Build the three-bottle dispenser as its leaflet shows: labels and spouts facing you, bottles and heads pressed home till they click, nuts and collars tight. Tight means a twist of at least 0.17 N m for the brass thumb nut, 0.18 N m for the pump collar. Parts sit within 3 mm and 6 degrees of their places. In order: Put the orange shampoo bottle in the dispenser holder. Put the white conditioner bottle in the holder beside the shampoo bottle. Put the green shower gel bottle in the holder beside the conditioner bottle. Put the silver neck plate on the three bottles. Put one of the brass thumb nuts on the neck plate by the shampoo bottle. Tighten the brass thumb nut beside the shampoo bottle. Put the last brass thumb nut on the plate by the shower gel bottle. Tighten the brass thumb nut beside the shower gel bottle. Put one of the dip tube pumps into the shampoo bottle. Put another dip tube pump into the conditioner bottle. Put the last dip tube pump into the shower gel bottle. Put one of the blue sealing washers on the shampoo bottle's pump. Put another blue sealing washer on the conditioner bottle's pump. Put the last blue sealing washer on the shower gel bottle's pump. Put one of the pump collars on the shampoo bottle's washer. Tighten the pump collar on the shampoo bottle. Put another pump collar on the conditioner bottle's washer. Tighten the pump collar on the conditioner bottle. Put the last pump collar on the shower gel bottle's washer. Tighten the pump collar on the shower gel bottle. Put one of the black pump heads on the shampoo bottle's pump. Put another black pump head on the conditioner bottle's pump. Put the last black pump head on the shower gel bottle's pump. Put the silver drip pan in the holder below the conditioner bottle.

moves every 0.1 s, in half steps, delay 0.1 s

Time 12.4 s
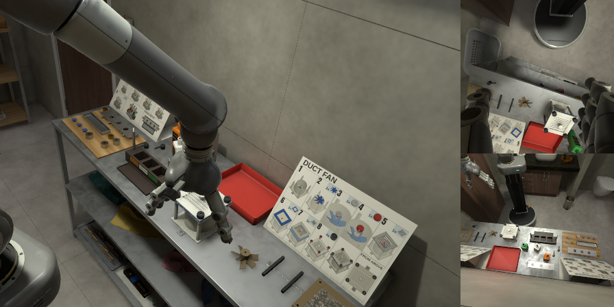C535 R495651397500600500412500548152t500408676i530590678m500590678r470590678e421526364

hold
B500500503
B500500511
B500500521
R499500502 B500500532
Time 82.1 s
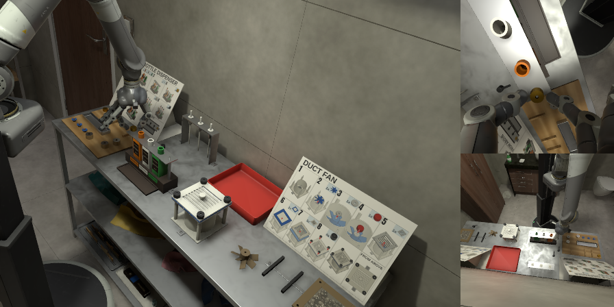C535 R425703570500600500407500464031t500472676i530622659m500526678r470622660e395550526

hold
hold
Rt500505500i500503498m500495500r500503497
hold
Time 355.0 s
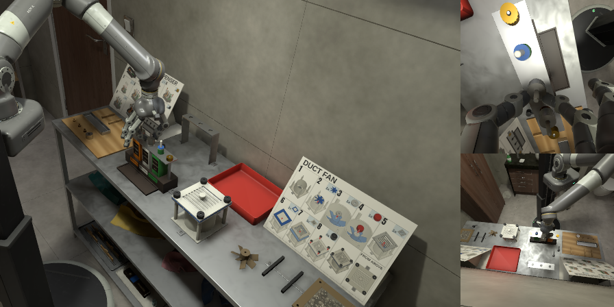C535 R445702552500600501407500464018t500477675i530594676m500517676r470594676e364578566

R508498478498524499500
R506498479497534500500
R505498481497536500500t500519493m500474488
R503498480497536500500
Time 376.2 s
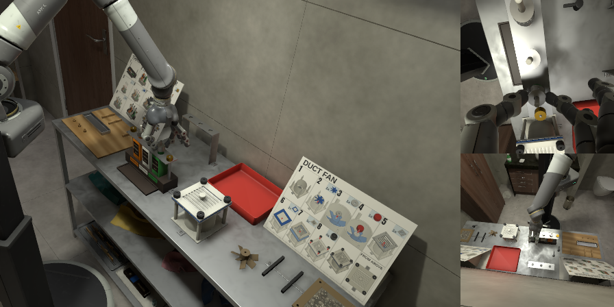C535 R458700537500600500593500538026t500473676i530594676m500522678r470595676e394556534

R499500502500604500500t500508498m500489497
R500500500500602500500t500507498
R500500500500602500500m500490497
R500500500500604500500
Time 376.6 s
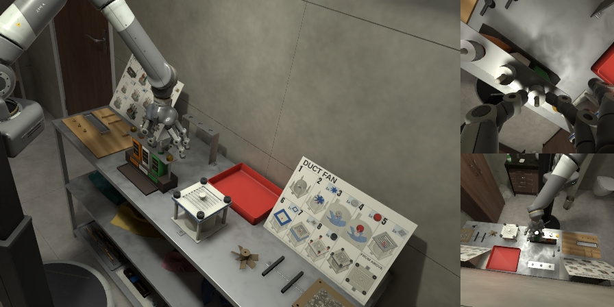C535 R458700537500600500591500460026t500473676i530594676m500523678r470595676e389561544

R500500500500604500500t500506498m500491497e473536550
R499500502500602500500i500501500
R500500500500602500500i500502499m500492497r500502499
R500500500500604500500i500503499m500491497
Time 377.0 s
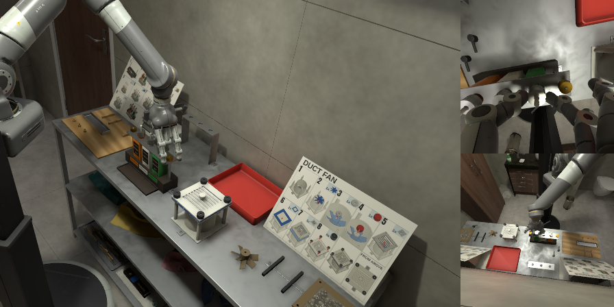C535 R458700537500600500535500406027t500473676i530595676m500523678r470595676e383569554

R500500500500604500500i500501500m500490497
R500500500500602500500t500507498m500489496r500499500
R500502500500602500500i500498501
R500500500500600500500
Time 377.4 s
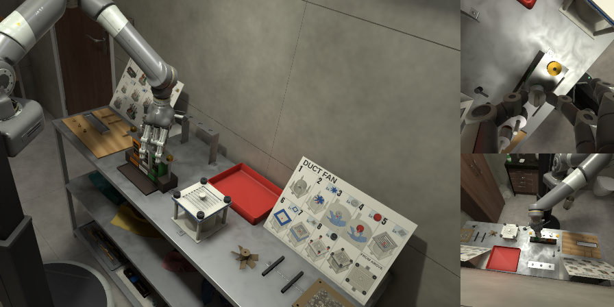C535 R458700537500600500457500410026t500473676i530597676m500523678r470596676e378579562

R500500500500586500500
R500500500500566500500t500508498i500499500m500488496
R500500500500536500500
R500500497500512500500m500487496
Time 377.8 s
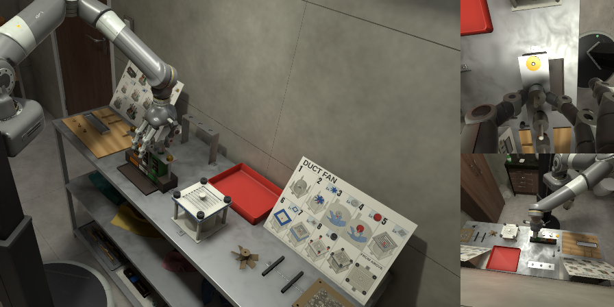C535 R458701537500600500414500449026t500473676i530595676m500523678r470595676e375585566

hold
hold
R500498500500490500500t500506498m500491497
R500496500500480500500t500502499m500497499
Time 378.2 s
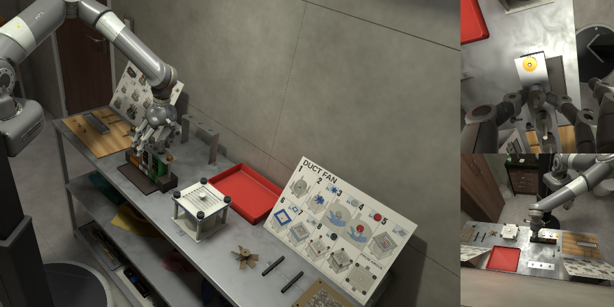C535 R458701537500600500413500450026t500473676i530595676m500523678r470595676e375585566

R501496498500462500500t500499500m500501500
R500494497500442500500t500498500m500502500
R501494498500422500500t500497500m500503500
R500498500500404500500t500496500m500504500e516462474
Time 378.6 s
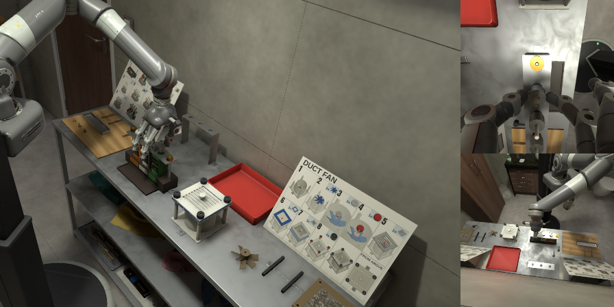C535 R458700537500600500436500423030t500472676i530595676m500525678r470595676e378578562

R499500502500398500500t500496500
R499500502500396500500t500498500i500512494r500512494
R500498500500396500500i500517491r500520489
R501500498500398500500i500517490m500501500r500520488
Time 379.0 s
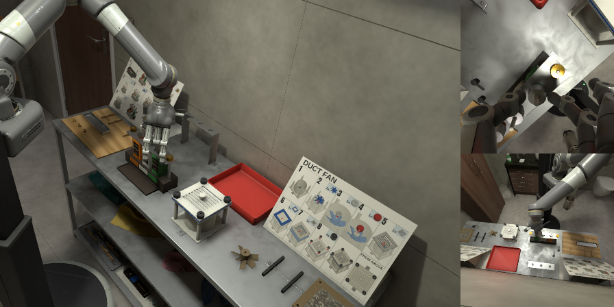C535 R458700537500600500510500400037t500468676i530600673m500528678r470601673e382569554

R500500500500398500500i500516489r500517488
R502498501500398500500i500514490r500511491
R502498501500398500500i500510492r500508494
R500500500500398500500i500506495r500505496
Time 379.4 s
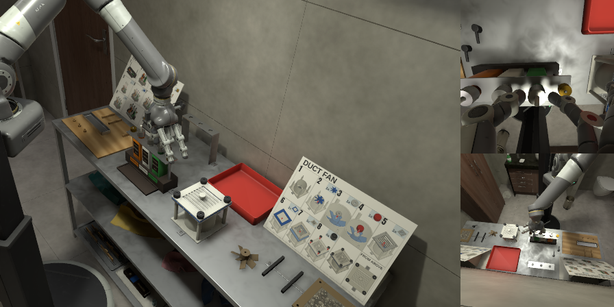C535 R458700537500600500578500437038t500468676i530621660m500529678r470621660e388561545

R499500502500398500500
R499498502500398500500i500505496
R500498500500398500500r500501499
R501500498500398500500i500503497
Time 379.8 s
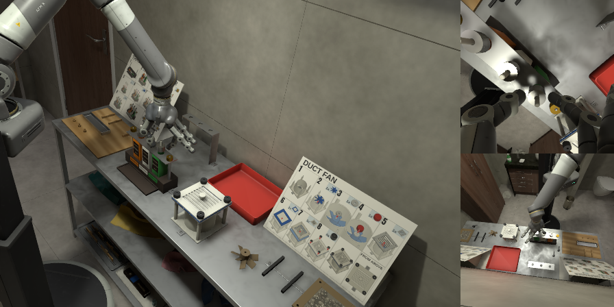C535 R458700537501600500599499512038t500468676i530623658m500529678r470623658e393556535

R500500500499398502500
R499500502499398502500
R499500502500398500500e519490464
R500500500502398501500
